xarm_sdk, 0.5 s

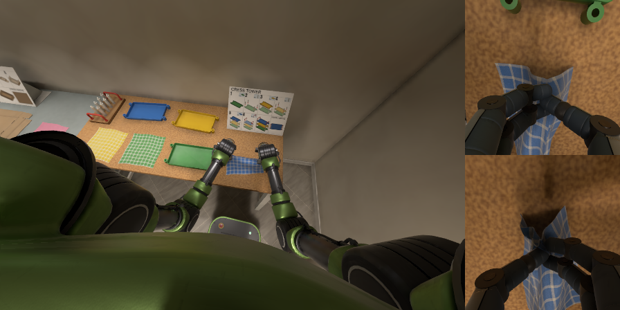R 538 -60 99, 0 0 -100, -99 -10 0, 0, tips 0 -2 143, 12 11 143, -12 6 146. L 519 132 100, 0 0 -100, 99 10 0, 0, tips 0 6 140, 12 2 141, -12 5 144. Base. Camera 96 15 962, 45 10 -89, 22 -97 0
right.set_servo_cartesian([538.4, -60.1, 99.0, -180.0, -0.1, -84.2])
right.set_gripper_position(0)
right.move_thumb(0.0, -1.8, 143.4)
right.move_index(11.5, 11.2, 142.6)
right.move_middle(-11.5, 5.9, 146.3)
left.set_servo_cartesian([519.2, 132.1, 99.5, 180.0, 0.1, 95.9])
left.set_gripper_position(0)
left.move_thumb(0.0, 5.8, 139.9)
left.move_index(11.5, 1.6, 141.2)
left.move_middle(-11.5, 5.4, 143.7)
base.move(0.0, 0.0, 0.0)

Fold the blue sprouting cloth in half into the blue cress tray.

right.set_servo_cartesian([538.4, -60.1, 139.2, -180.1, -0.2, -84.2])
right.move_thumb(0.0, 25.0, 124.5)
right.move_index(11.5, -1.5, 136.7)
right.move_middle(-11.5, -20.4, 131.0)
left.set_servo_cartesian([518.9, 132.6, 140.6, 180.0, 0.1, 96.0])
left.move_thumb(0.0, -11.7, 129.8)
left.move_index(11.5, 12.7, 134.3)
left.move_middle(-11.5, 23.6, 132.1)
